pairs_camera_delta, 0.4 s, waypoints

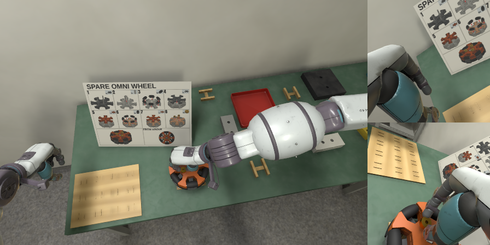R 0 172 828, -1 50 86, -94 -30 17, 2, tips 15 43 153, 29 76 155, 9 55 88. L -416 153 736, 3 51 86, 13 85 -50, 14, tips 21 -34 153, 23 -82 155, 8 -54 93. Base. Camera 1687, -3 -51 -86

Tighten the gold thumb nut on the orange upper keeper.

R: position x=+0 y=+0 z=-1 rotation rx=+0.3 ry=+0.2 rz=+0.1 grip=+1 thumb thumb_x=+6 thumb_y=-4 thumb_z=+0 index index_x=-6 index_y=+3 index_z=+0 middle middle_x=+0 middle_y=+0 middle_z=-1 | L: position x=+0 y=+0 z=+0 grip=+1 thumb thumb_x=+0 thumb_y=+0 thumb_z=+0 index index_x=+0 index_y=+0 index_z=+0 middle middle_x=+0 middle_y=+0 middle_z=+0 | base forward=+0 left=+0 turn_left=+0.0
